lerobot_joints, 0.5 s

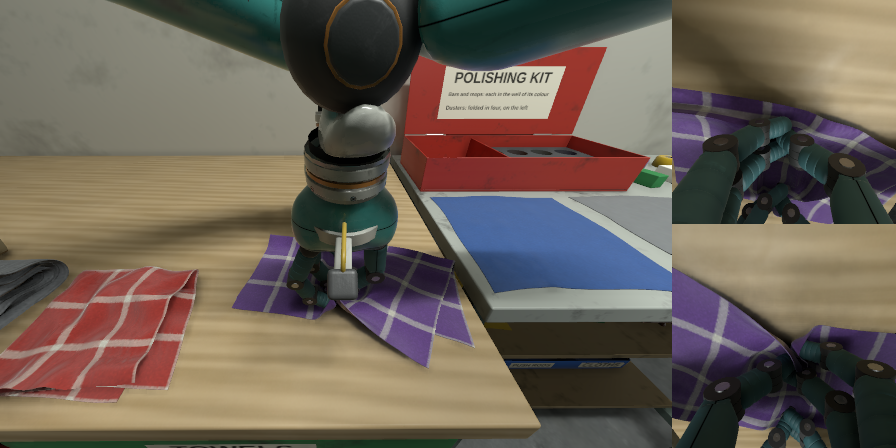R joints 88 33 -88 107 70 -76 6, 390 -7 837, 15 1 -99, -1 100 0, 0, tips 0 2 143, 12 18 144, -12 0 146. L joints 94 22 -91 65 -78 76 -31, 479 -5 838, -15 0 -99, 0 -100 0, 0, tips 0 2 146, 12 -2 146, -12 -2 147. Torso joints 480. Base. Head 0 33. Camera 197 0 1055, 84 0 -54, 0 -100 0
{"right_j1.pos": 88.0, "right_j2.pos": 32.8, "right_j3.pos": -88.1, "right_j4.pos": 107.3, "right_j5.pos": 69.9, "right_j6.pos": -75.7, "right_j7.pos": 6.1, "right_grip.pos": 0, "right_thumb_x.pos": 0.0, "right_thumb_y.pos": 2.2, "right_thumb_z.pos": 142.7, "right_index_x.pos": 11.5, "right_index_y.pos": 17.9, "right_index_z.pos": 144.1, "right_middle_x.pos": -11.5, "right_middle_y.pos": 0.5, "right_middle_z.pos": 146.1, "left_j1.pos": 93.6, "left_j2.pos": 22.0, "left_j3.pos": -91.1, "left_j4.pos": 64.8, "left_j5.pos": -77.7, "left_j6.pos": 76.0, "left_j7.pos": -30.8, "left_grip.pos": 0, "left_thumb_x.pos": 0.0, "left_thumb_y.pos": 1.9, "left_thumb_z.pos": 145.6, "left_index_x.pos": 11.5, "left_index_y.pos": -1.8, "left_index_z.pos": 145.7, "left_middle_x.pos": -11.5, "left_middle_y.pos": -2.3, "left_middle_z.pos": 147.4, "t1.pos": 480.2, "forward.pos": 0.0, "left.pos": 0.0, "turn_left.pos": 0.0, "pan.pos": 0.0, "tilt.pos": 33.0}

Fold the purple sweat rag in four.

{"right_j1.pos": 87.9, "right_j2.pos": 32.6, "right_j3.pos": -88.2, "right_j4.pos": 107.1, "right_j5.pos": 69.8, "right_j6.pos": -75.7, "right_j7.pos": 5.9, "right_grip.pos": 0, "right_thumb_x.pos": 0.0, "right_thumb_y.pos": 17.2, "right_thumb_z.pos": 133.0, "right_index_x.pos": 11.5, "right_index_y.pos": 9.5, "right_index_z.pos": 141.3, "right_middle_x.pos": -11.5, "right_middle_y.pos": -15.3, "right_middle_z.pos": 137.6, "left_j1.pos": 93.4, "left_j2.pos": 21.7, "left_j3.pos": -91.2, "left_j4.pos": 64.3, "left_j5.pos": -77.7, "left_j6.pos": 75.9, "left_j7.pos": -31.1, "left_grip.pos": 0, "left_thumb_x.pos": 0.0, "left_thumb_y.pos": -19.8, "left_thumb_z.pos": 131.8, "left_index_x.pos": 11.5, "left_index_y.pos": 12.4, "left_index_z.pos": 137.8, "left_middle_x.pos": -11.5, "left_middle_y.pos": 16.4, "left_middle_z.pos": 136.9, "t1.pos": 479.8, "forward.pos": -0.1, "left.pos": 0.2, "turn_left.pos": 0.0, "pan.pos": 0.0, "tilt.pos": 33.0}
